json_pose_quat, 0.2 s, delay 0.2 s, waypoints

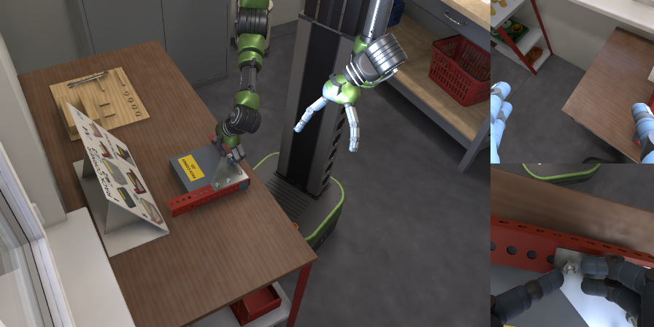R 467 -9 63, 0 2 -100, 4 100 2, 15, tips 0 -17 129, 12 16 131, -12 15 130. L 512 339 434, 62 16 -77, 12 -99 -11, 126, tips 0 75 145, 12 -74 147, -12 -74 147. Base. Camera 1294 668 1229, -54 -39 -74, -63 78 4
{"right": {"position": [0.467, -0.009, 0.063], "rotation": [0.000, -0.022, -1.000, -0.010], "gripper": 0.015, "thumb": [0.000, -0.017, 0.129], "index": [0.012, 0.016, 0.131], "middle": [-0.012, 0.015, 0.130]}, "left": {"position": [0.512, 0.339, 0.434], "rotation": [0.071, -0.939, -0.040, -0.334], "gripper": 0.126, "thumb": [0.000, 0.075, 0.145], "index": [0.012, -0.074, 0.147], "middle": [-0.012, -0.074, 0.147]}, "base": [0.000, 0.000, 0.000]}

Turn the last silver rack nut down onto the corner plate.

{"right": {"position": [0.462, -0.005, 0.063], "rotation": [0.001, 0.511, -0.860, -0.005], "middle": [-0.012, 0.015, 0.131]}, "left": {"rotation": [0.071, -0.939, -0.040, -0.335]}}
